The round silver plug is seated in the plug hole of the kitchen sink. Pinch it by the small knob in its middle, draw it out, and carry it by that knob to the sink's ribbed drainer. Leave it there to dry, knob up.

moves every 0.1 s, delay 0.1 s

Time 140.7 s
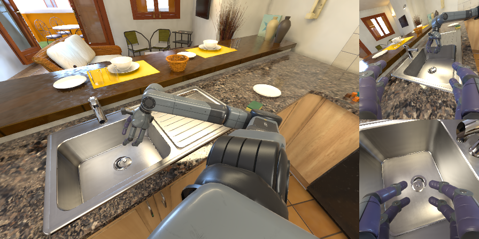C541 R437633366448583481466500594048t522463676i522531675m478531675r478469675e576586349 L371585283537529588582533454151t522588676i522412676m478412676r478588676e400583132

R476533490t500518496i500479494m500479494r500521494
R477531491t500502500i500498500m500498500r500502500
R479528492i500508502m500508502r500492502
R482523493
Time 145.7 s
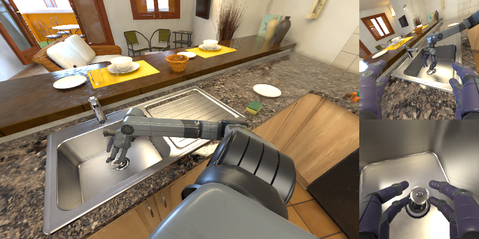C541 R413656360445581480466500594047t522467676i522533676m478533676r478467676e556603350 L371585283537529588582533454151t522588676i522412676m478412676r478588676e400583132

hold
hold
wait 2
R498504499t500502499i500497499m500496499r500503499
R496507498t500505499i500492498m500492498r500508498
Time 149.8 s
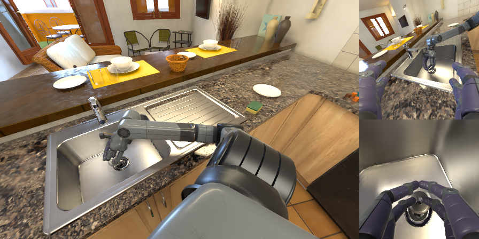C541 R410655357445581480467500594000t522492675i522508676m478518676r478482676e554604350 L371585283538529588582533454151t522588676i522412676m478412676r478588676e400584132

R511458496
R515454495
R518451496e518472510
R522451498
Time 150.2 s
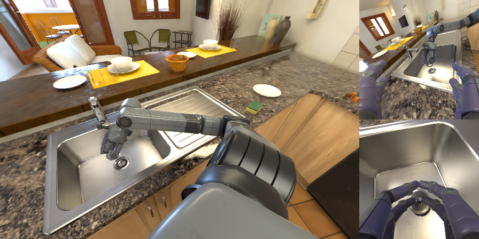C541 R416635355444581481467500594000t522492675i522508676m478518676r478482676e560595353 L371585283538529588582533454151t522588676i522412676m478412676r478588676e400584132

R524452501i500497498
R527456506e521478500
R531461511i500497499e518499491
R535469519i500497499e515514485
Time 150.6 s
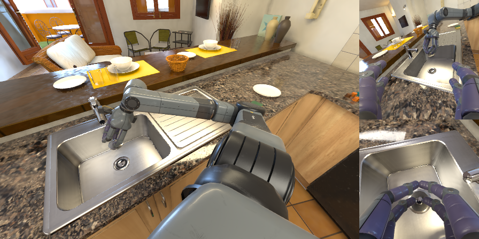C541 R427615357444581481467500594000t522492675i522508675m478518676r478482676e569587353 L371585283538529588582533454151t522588676i522412676m478412676r478588676e399584132

R538477527
R539485533499503499500
R540491536500508499500
R540496537500512498500
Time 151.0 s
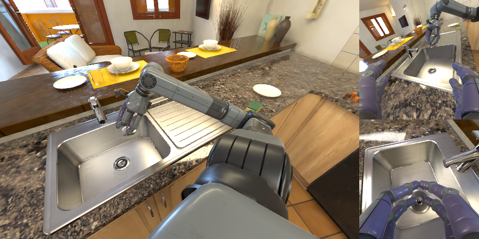C541 R444605369443580482471500596000t522492675i522508675m478518676r478482676e575597343 L371585283538529588582533454151t522588676i522412676m478412676r478588676e399584132

R540500537500513497500
R540503537500514497500
R540505537500515497500
R541506537500516497500e510508483
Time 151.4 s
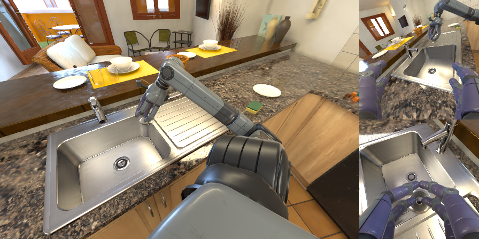C541 R461605385443582494490501600000t522492675i522508675m478518676r478482676e579604335 L371585283538529588582533454151t522588676i522412676m478412676r478588676e399584132

R542506537500517498500e510506484
R542507536500517498500
R542509535500516497500
R542512533500514497500
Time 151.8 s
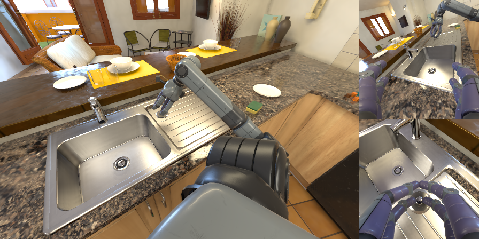C541 R480608401445583508515501599000t522492675i522508675m478518676r478482676e582607328 L371585283538529588582533454151t522588676i522412676m478412676r478588676e399584132

R541515532500513498500
R536518528501511498500
R530519523501508498500e506503489
R522520516500505499500e505502491
